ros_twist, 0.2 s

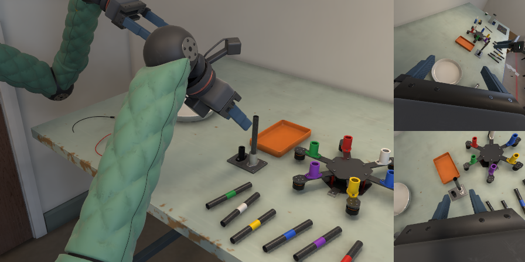R 794 36 132, 55 37 -75, 56 -83 0, 46. L 610 350 213, 82 -32 -48, -30 -95 11, 110. Camera 741 -715 511, -3 88 -48, 100 3 -1

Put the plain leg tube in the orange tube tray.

right_twist: {linear: {x: 0.061, y: 0.056, z: -0.077}, angular: {x: -0.02, y: 0.02, z: 0.00}}
right_gripper: {position: 0.043}
left_twist: {linear: {x: 0.000, y: 0.000, z: 0.000}, angular: {x: 0.00, y: 0.00, z: 0.00}}
left_gripper: {position: 0.110}
